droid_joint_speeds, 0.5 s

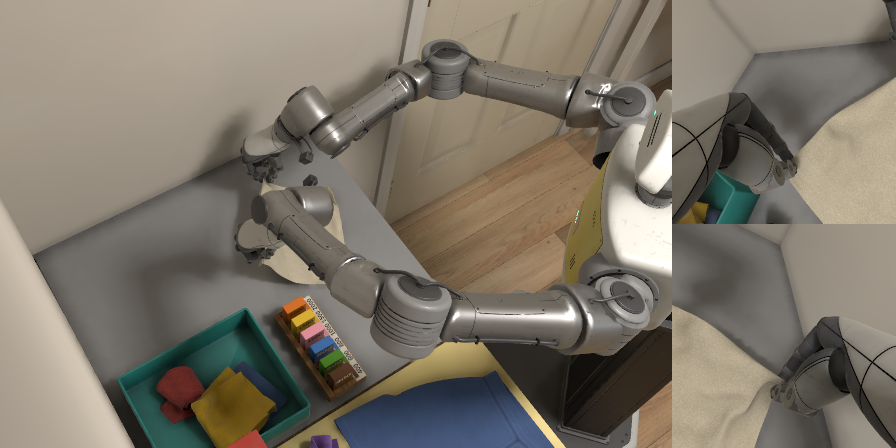R joints 76 27 -60 78 55 -77 49, 781 -15 82, -11 -3 -99, 96 25 -11, 0, tips 18 44 133, 17 60 134, 7 48 68, -11 47 60. L joints 106 52 -110 80 -91 53 -115, 725 177 98, -11 -3 -99, -97 -20 11, 0, tips 18 -44 133, 18 -58 134, 7 -48 68, -11 -46 60. Torso joints 577. Base. Camera 452 919 1504, 9 -52 -85, -96 -26 6

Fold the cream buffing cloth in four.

[0.00, 0.00, 0.00, -0.01, -0.01, 0.00, 0.01, 1.00, 0.000, 0.000, 0.000, 0.000, 0.000, 0.000, 0.000, 0.000, 0.000, 0.000, 0.000, 0.000, 0.00, -0.01, 0.00, -0.01, 0.01, 0.00, -0.01, 1.00, 0.000, 0.000, 0.000, 0.000, 0.000, 0.000, 0.000, 0.000, 0.000, 0.000, 0.000, 0.000, 0.000, 0.000, 0.000, 0.000]
